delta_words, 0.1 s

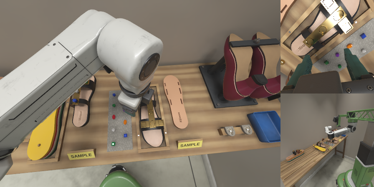R -12 347 119, 0 100 0, -44 0 -90, 74. Base. Head 40 66. Camera 441, 0 91 41, 100 0 0

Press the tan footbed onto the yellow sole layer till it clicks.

R right 66 down 3 away 4 cw 23 B500500500
